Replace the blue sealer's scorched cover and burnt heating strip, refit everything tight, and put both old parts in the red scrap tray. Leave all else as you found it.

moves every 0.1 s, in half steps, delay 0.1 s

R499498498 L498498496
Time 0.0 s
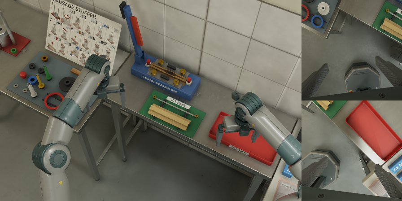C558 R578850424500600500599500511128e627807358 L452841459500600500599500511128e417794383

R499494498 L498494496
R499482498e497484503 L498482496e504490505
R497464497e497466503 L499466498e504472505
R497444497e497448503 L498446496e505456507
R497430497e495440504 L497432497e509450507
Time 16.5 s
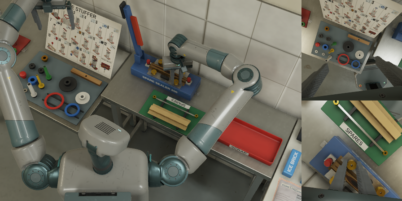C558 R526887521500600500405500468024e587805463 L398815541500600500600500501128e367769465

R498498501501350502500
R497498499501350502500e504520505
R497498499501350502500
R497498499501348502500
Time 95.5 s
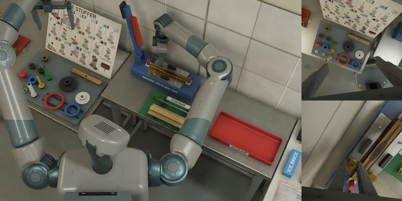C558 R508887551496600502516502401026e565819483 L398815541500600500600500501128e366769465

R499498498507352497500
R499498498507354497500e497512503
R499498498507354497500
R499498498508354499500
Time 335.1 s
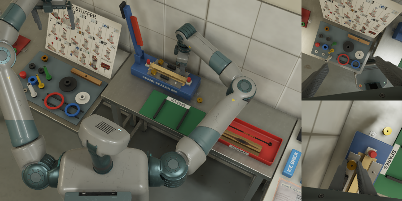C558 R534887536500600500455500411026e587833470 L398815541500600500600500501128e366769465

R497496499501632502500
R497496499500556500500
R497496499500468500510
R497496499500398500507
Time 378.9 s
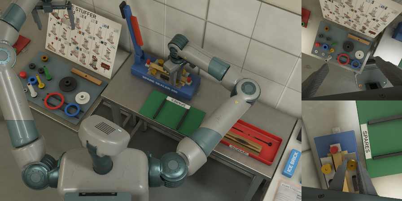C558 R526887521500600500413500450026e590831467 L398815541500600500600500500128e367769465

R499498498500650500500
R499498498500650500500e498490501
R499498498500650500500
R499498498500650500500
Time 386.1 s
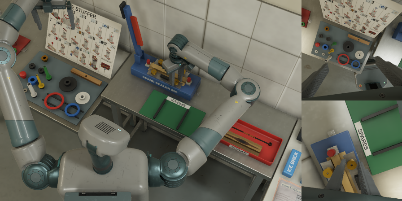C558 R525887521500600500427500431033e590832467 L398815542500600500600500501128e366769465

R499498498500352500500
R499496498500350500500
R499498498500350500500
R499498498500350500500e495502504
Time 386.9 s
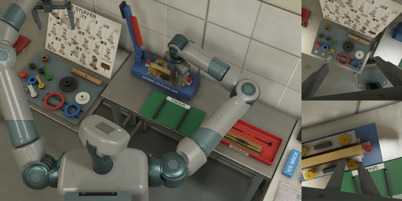C558 R526887521500600500576500434033e590834467 L398815541500600500600500501128e366769465

R499498498500352500500
R498498496500350500500e495500504
R498498496500350500500
R499498498500366500500
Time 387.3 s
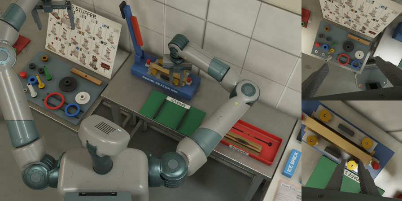C558 R526887521500600500599500512033e590834467 L398815542500600500600500501128e367769465

R499498498500444500500
R499498498500532500483
R499498498500604500500
R499498498500636500500
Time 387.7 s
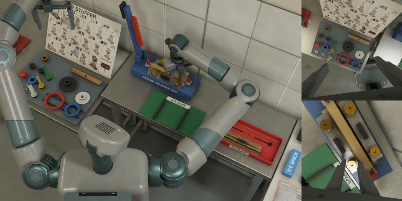C558 R526887521499600500598501518024e590835467 L398815542500600500600500501128e367769465

R499498498499646498500e495494504
R499498498499648498500
R499498498500650500492
R499498498500650500500
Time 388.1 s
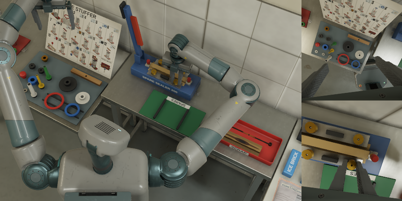C558 R526887521500600500581500441024e590834467 L398815541500600500600500501128e366769465

R499498498500650500500e498492501
R499498498500650500500
R499496498500650500500
R499496498500650500500
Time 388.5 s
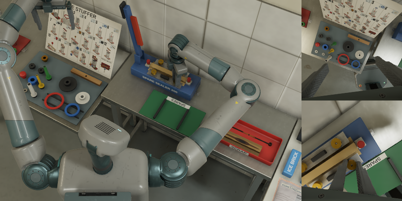C558 R526887521500600500510500401024e590833467 L398815541500600500600500501128e367769465

R499496498500650500500
R497496499500650500500
R497496499500650500500e495494504
R497496499500650500500
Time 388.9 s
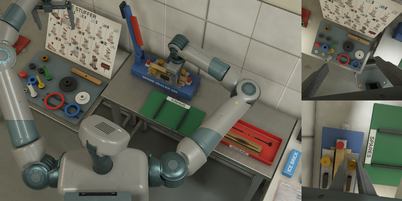C558 R526887521500600500433500426024e590833467 L398815541500600500600500501128e367769465

R497496499500650500500
R499496498500650500500
R499496498500650500500e498490501
R499496498500650500500
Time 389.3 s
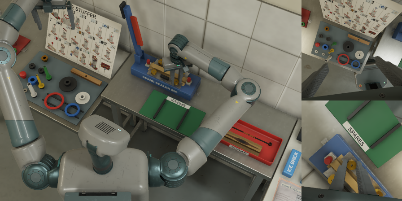C558 R526888521500600500400500500024e590832467 L398815542500600500600500501128e366769465

R499496498500650500500
R499496498500650500500
R499496498500648500500
R499496498500634500500
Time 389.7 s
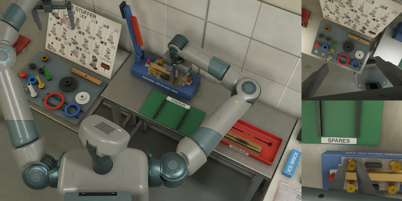C558 R525888521500600500433500574024e590830467 L398815541500600500600500501128e366769465

R499496498500556500500e495496504
R499496498500468500510
R499496498500396500509
R499496498500364500500
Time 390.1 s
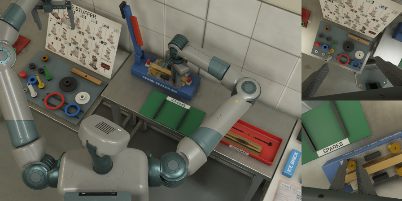C558 R526887521500600500438500578033e590830467 L398815541500600500600500501128e366769465

R499498498500354500500e497506503
R497500499500352500500
R497498499500350500500
R498498496500350500500
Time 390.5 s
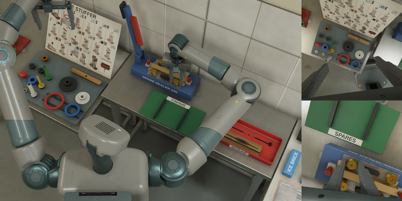C558 R525887521500600500400500508033e590831467 L398815542500600500600500501128e366769465

R499498498500350500500
R499498498500350500500e497506503
R499498498500350500500
R499498498500350500500
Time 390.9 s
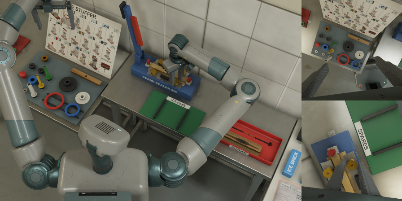C558 R525887521500600500427500431033e590832467 L398815542500600500600500501128e366769465

R499498498500352500500
R499498498500352500500e500504500
R499498498500350500500
R499496498500350500500
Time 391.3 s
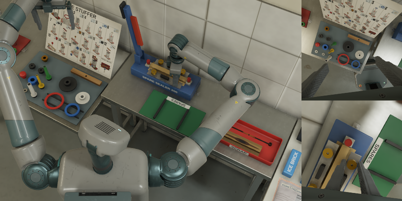C558 R525887521500600500502500400033e590833467 L398815541500600500600500501128e367769465

R499496498500350500500
R499498498500350500500
R499498498500350500500e497504503
R498498496500350500500
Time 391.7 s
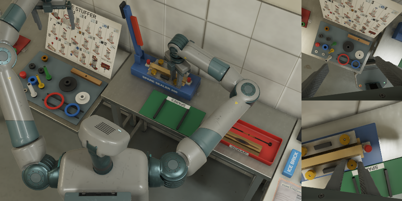C558 R526887521500600500576500434033e590834467 L398815541500600500600500500128e367769465

R498498496500352500500
R498498496500352500500
R499498498500350500500
R499498498500358500500e495500504
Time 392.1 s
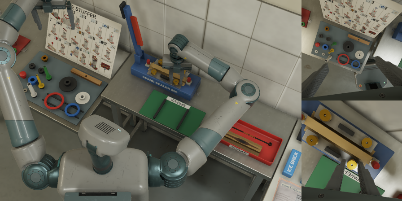C558 R525887521500600500599500511033e590835467 L398815541500600500600500501128e366769465

R499498498500396500500
hold
hold
hold
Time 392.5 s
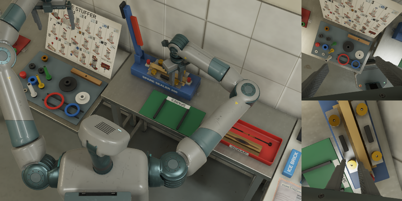C558 R526887521500600500584500554033e590834467 L398815541500600500600500501128e366769465

hold
hold
R499498498500546500483
R499498498500592500500
R499498498500630500500
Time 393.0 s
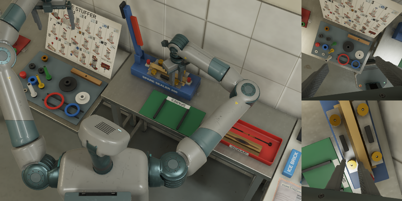C558 R526887521500600500589500545024e590834467 L398815541500600500600500501128e366769465

R499498498500644500500
R499498498500648500500
R499498498500650500492
R499498498500650500500e495494504
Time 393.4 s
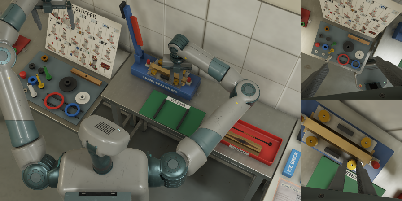C558 R526887521500600500595500468024e590835467 L398815541500600500600500501128e366769465

R499498498500650500500
R499498498500650500500
R499498498500650500500
R499498498500650500500e498492501
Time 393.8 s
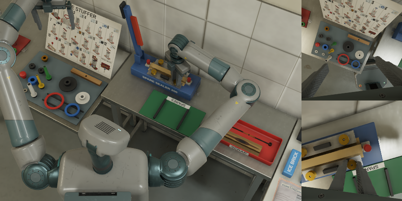C558 R526887521500600500540500408024e590834467 L398815541500600500600500501128e366769465

R499498498500650500500
R499498498500650500500
R499498498500648500500
R499498498500648500500
